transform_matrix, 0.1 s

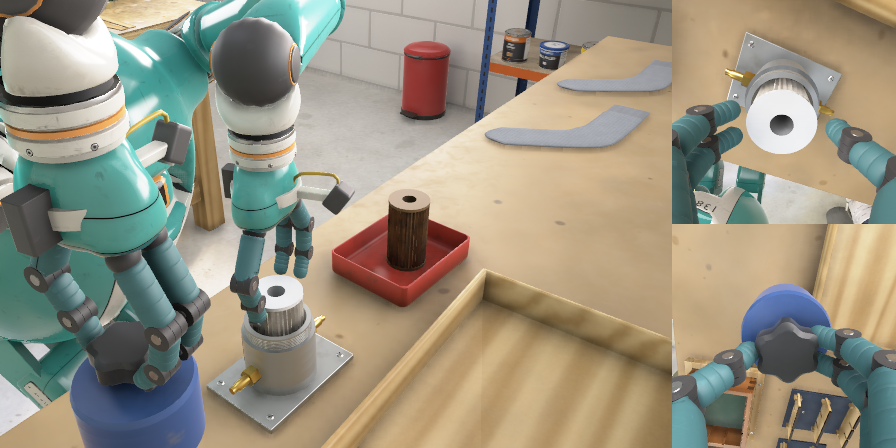R 420 -425 1082, -1 0 -100, 99 -10 -1, 37, tips 0 -28 145, 12 27 146, -12 27 146. L 422 -206 968, 0 0 -100, -1 -100 0, 66, tips 0 42 145, 12 -41 146, -12 -41 146. Base. Camera 653 -664 1365, -28 80 -54, 94 33 -1
right matrix: 0.104 0.995 -0.012 0.420 0.995 -0.104 0.000 -0.425 -0.001 -0.012 -1.000 1.082; gripper: 0.037; thumb: 0.000 -0.028 0.145; index: 0.012 0.027 0.146; middle: -0.012 0.027 0.146
left matrix: 1.000 -0.007 0.004 0.422 -0.007 -1.000 -0.003 -0.206 0.004 0.003 -1.000 0.968; gripper: 0.066; thumb: 0.000 0.042 0.145; index: 0.012 -0.041 0.146; middle: -0.012 -0.041 0.146
base: 0.000 0.000 0.000

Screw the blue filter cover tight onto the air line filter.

right matrix: 0.047 0.999 -0.012 0.420 0.999 -0.047 -0.001 -0.409 -0.001 -0.012 -1.000 1.083; gripper: 0.023; thumb: 0.000 0.004 0.132; index: 0.012 0.001 0.137; middle: -0.012 0.000 0.135
left matrix: 1.000 -0.008 0.005 0.423 -0.008 -1.000 -0.003 -0.198 0.005 0.003 -1.000 1.008; gripper: 0.068; thumb: 0.000 0.043 0.145; middle: -0.012 -0.042 0.146
